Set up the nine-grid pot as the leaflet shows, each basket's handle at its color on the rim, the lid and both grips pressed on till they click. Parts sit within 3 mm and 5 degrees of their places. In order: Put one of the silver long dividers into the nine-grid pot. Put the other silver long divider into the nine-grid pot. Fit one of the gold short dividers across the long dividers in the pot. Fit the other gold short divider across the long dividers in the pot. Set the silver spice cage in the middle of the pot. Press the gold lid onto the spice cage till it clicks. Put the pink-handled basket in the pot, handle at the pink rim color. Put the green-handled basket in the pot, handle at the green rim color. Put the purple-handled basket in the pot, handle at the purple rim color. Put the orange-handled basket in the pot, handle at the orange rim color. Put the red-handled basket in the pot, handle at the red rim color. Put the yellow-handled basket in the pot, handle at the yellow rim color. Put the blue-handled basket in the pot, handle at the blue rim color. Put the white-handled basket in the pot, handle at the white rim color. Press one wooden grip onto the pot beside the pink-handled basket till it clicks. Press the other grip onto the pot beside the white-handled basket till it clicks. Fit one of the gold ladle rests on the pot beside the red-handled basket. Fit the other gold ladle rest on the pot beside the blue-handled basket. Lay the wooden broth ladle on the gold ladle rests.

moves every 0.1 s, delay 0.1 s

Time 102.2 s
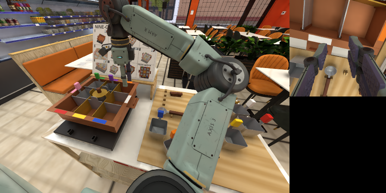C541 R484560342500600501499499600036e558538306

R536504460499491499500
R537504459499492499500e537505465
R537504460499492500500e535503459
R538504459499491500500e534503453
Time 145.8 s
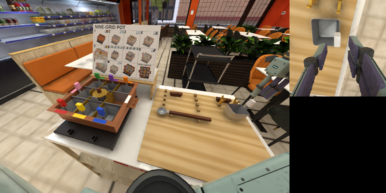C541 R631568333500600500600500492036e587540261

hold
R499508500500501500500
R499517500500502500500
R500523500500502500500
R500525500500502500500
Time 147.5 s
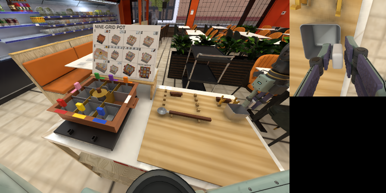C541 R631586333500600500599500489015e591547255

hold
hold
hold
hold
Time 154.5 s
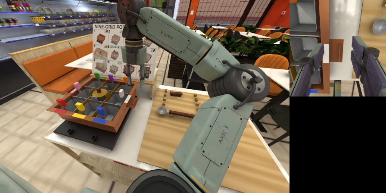C541 R497562347498600500598501479056e566542301

R549512518500498500536e521505481
R549511518500498500500e519502479
R548512518500498500500e515501481
R547513519501498499500e513506486
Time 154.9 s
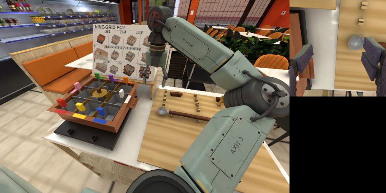C541 R519568355498600499598502482091e575543292

R545516522
R542519524501499500500
R540523526e504507500
R538526527500500499500e501502500
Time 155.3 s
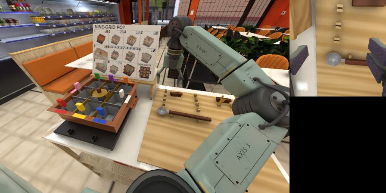C541 R538575365498600500599502484096e578548291

R534527527500500498500e499506505
R532529527501500498500
R522526520
R512521511
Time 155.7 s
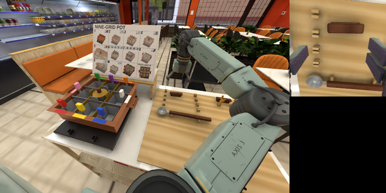C541 R553587376499600499599501484096e578552293

R505513505
hold
hold
hold
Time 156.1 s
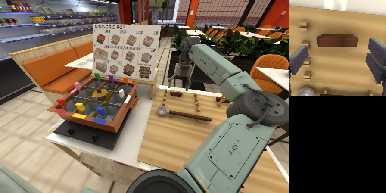C541 R556592378500600500599500484096e579554294

hold
R499510500
R499520500
R500526500500501500500
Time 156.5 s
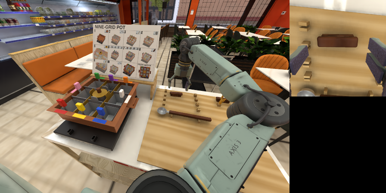C541 R555595378500600500599500484096e580556294

R500526499
R500521499
R500513500
R500506500
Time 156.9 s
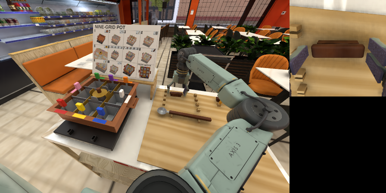C541 R555605378500600500599500483096e581560293

R500502500
hold
R500500500500500500460
R500500500500500500460
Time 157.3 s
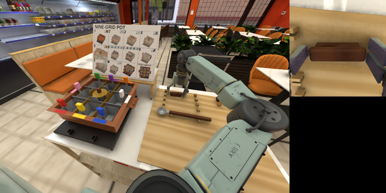C541 R555606378500600500599500483096e581560293

R500500500500500500460
R500500500500500500460
R500500500500500500460
R500500500500500500490
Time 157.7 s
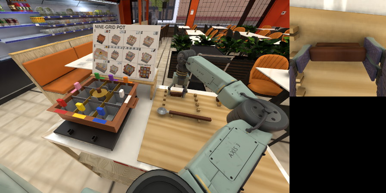C541 R555606378500600500599500483083e581560293

R500500500500500500490
R500500500500500500490
hold
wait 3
R499489500
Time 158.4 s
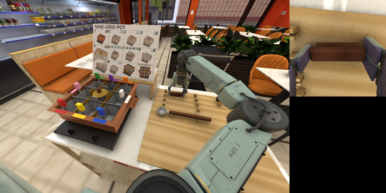C541 R555606378500600500599500483083e581560293

R498476500500499500500
R493462497500497500500
R487455495501494500500
R481451493501492500500
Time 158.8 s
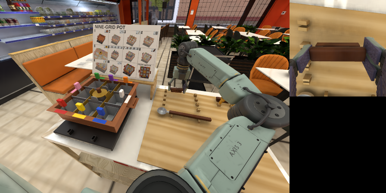C541 R552591377500600501599500488083e579553293

R476453492501490500500
R473455491502489499500
R472456490502489499500
R470457491502489500500
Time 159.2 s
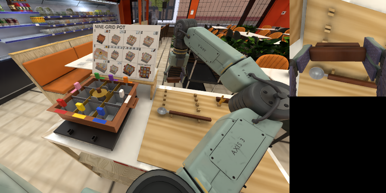C541 R541570373501600504600499504083e574543293

R467458492502489500500
R464461492502488499500
R461465492503488499500
R456470493503487499500
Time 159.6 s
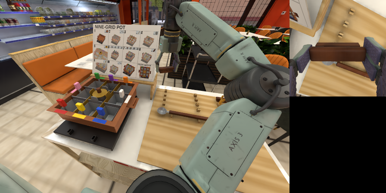C541 R525553369501600508598498522083e566534296

R454478494502487500500
R450485495501487500500e477493516
R447490496501487500500
R446495496501487500500
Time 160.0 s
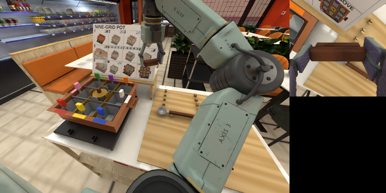C541 R504545367500599510591496541083e555530302

R446500496500487500500
R446503497499487500500
R447505497499487500500
R446507497498487500500
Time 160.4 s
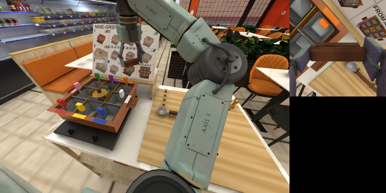C541 R479546365499600509581496558083e542529310

R448507497498488500500
R448508497498488500500
R448508497499488499500
R446508497499488499500
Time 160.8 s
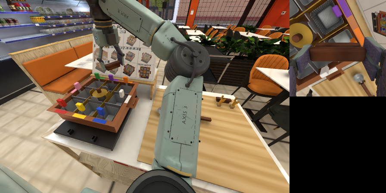C541 R456550364499600505569497573083e524529317

R447508497499489500500
R446508497499488500500
R447509497499488500500
R447511496499488500500
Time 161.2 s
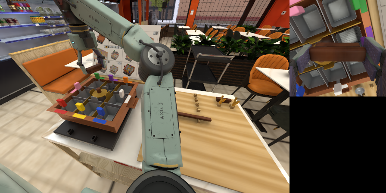C541 R432553362499600503554498584083e503532320

R449513495499488500500
R450516494500487500500
R451521493500486500500
R455527493499487500500
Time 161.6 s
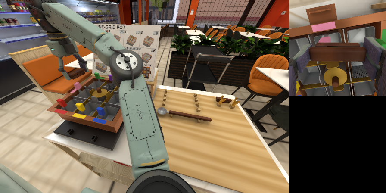C541 R410561360499600501537500593083e482537319

R463531494499489500500
R476530496500493500500
R489525498500496500500
R496514499
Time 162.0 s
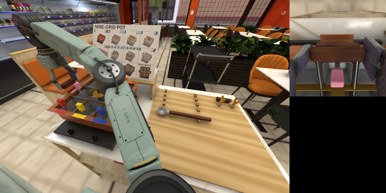C541 R399573357500600500525500597083e474543319

hold
R500500500
hold
hold
R500502500
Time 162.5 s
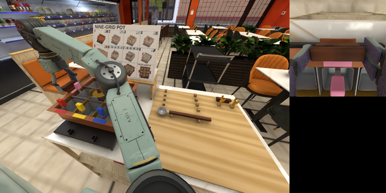C541 R399574357500600500525500597083e475544319

R500504500
R501505500
R501506500
R500506500
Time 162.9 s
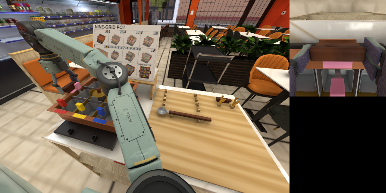C541 R399576357500600500525500597083e476545320

R500506500
R500506500
R500505500
R500505500
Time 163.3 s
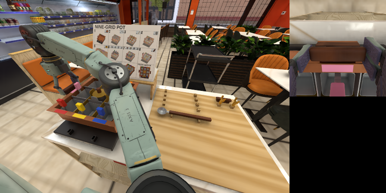C541 R399579357500600500525500597083e477546321

R500505500
R500507500
R500509500
R500510500
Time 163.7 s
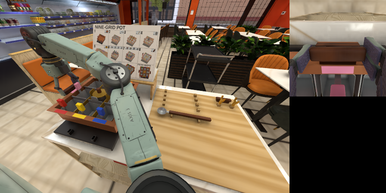C541 R398580358499600500525500597083e477546322

hold
hold
R500504500
R500499500
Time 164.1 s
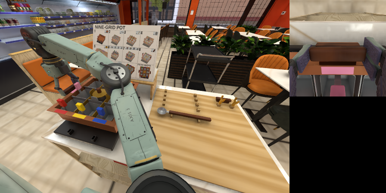C541 R398580358499600500525500597083e477546322

hold
R501498500
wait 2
R500499500
R500500500500500500511
hold
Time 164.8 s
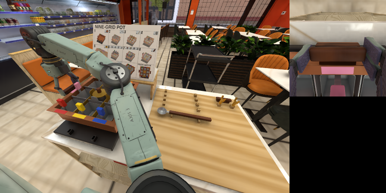C541 R399580357500600500525500597083e477546322

hold
hold
hold
hold
R500490500
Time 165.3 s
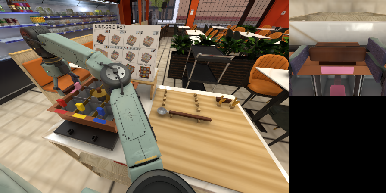C541 R399580357500600500525500597094e477546322

R503480500500501500511
R515472498500504500500
R530471497500507500500
R542477497500510500500
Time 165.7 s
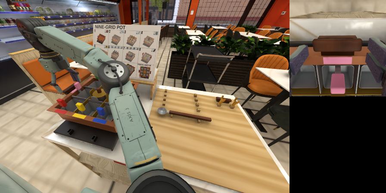C541 R403570357500600500529500596101e482541321

R550484496499512500500
R552490496499512500500
R555492496499512499500
R555494496499512499500
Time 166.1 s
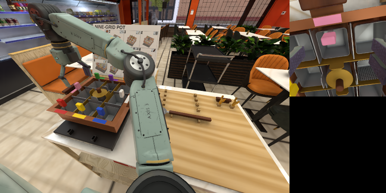C541 R425564355499600501545500589105e506536322

R553495497499512499500
R555496497499512499500e550499493
R556496497499512500500e549501491
R555498498499512500500
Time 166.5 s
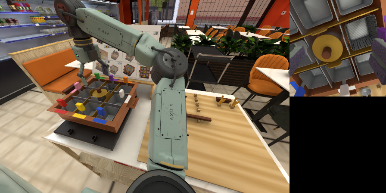C541 R448562354500600500560500580105e528535319

R555499498499512499500
R553499498499511499500
R555500499500511499500
R554501499500511499500
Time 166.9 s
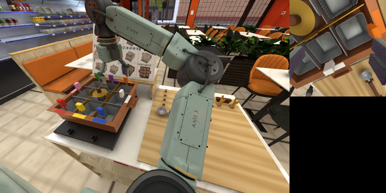C541 R472561353500600500574500568105e547535311

R554502499499511499500
R554502500499511500500
R554503501500511500500
R554503501500510499500
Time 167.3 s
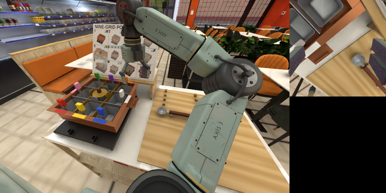C541 R496562353500600500584500554105e564538301

R553504501499510499500
R553504503499510499500
R553505504500510499500
R553506504500509499500
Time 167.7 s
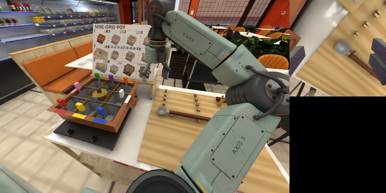C541 R520563354500600500591500541105e574541291

R554506504500509500500e517500473
R553506504500509500500e513497475
R554506504500509499500
R553506506500509499500
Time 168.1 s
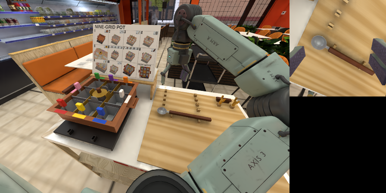C541 R543566355500600500596500528105e581542281

R554507506500509499500
R553507505501508499500
R553506505501508499500
R552506506500508499500
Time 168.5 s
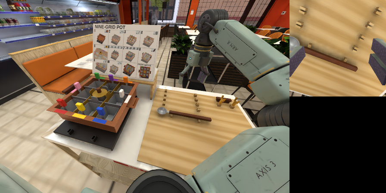C541 R567569358500600500599500515105e584545277

R553507506500509499500
R554508506500509499500
R553508506501509499500
R552509506501509499500
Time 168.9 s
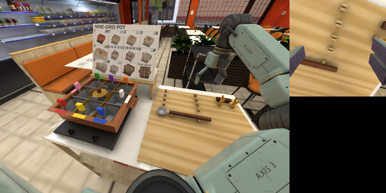C541 R591572360500600499600500502105e585547278

R552510505500509499500
R552512505500510499500
R551516506501511499500
R544524505501511500500
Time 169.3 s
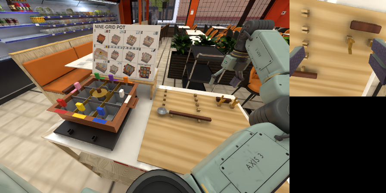C541 R614577362500600499599500486105e582549286

R536531504501509500500
R522531503500506499500
R510526503
R502515502
